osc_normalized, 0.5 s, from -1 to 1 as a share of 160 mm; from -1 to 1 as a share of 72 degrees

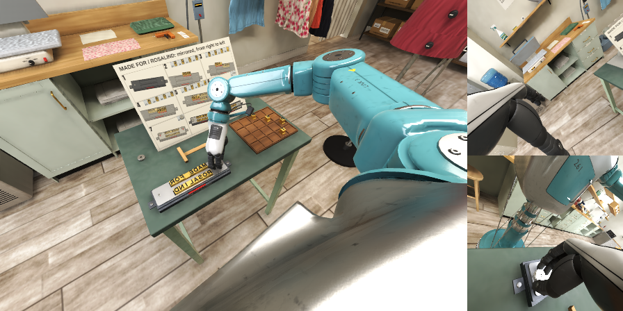R 425 -223 41, 0 1 -100, -58 82 0, 20, tips 15 28 125, 24 63 126, 6 63 126. L 503 352 420, 0 0 -100, -100 0 0, 96, tips 15 12 123, 21 -106 124, 4 -106 125. Base. Head -38 52. Camera 119 -46 520, 49 -38 -79, -61 -79 0

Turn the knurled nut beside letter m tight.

[0.004, 0.001, -0.005, -0.002, -0.004, -0.315, 0.94, 0.011, 0.095, -0.024, -0.005, -0.031, -0.011, 0.001, -0.024, -0.012, 0.000, 0.000, 0.000, 0.000, 0.000, 0.000, -1.00, 0.000, 0.000, 0.000, 0.000, 0.000, 0.000, 0.000, 0.000, 0.000, 0.000, 0.000, 0.000, 0.000, 0.000]
